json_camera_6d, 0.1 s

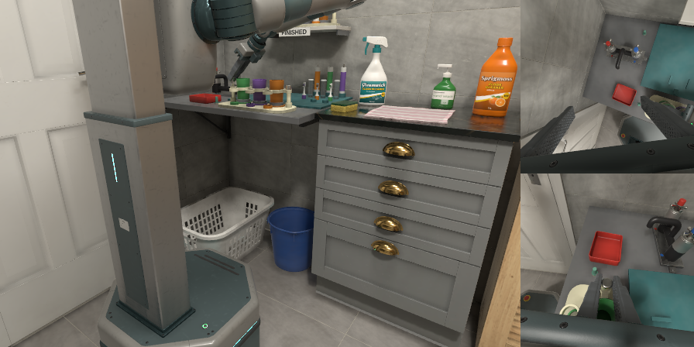R -118 -412 1420, -55 53 64, 60 -28 75, 21. L -231 -771 1395, -20 81 56, 96 28 -7, 128. Base. Camera 1093, -1 -94 -35
{"right": {"position": [-0.118, -0.412, 1.420], "rotation": [-0.580, -0.798, 0.164, 0.600, -0.282, 0.749], "gripper": 0.021}, "left": {"position": [-0.231, -0.771, 1.395], "rotation": [0.211, -0.518, 0.829, 0.957, 0.284, -0.067], "gripper": 0.128}, "base": [0.000, 0.000, 0.000]}

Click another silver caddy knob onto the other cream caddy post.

{"right": {"position": [-0.118, -0.409, 1.422], "rotation": [-0.583, -0.796, 0.166, 0.600, -0.283, 0.749], "gripper": 0.000}, "left": {"position": [-0.231, -0.771, 1.395], "rotation": [0.211, -0.518, 0.829, 0.957, 0.283, -0.067], "gripper": 0.128}, "base": [0.000, 0.000, 0.000]}
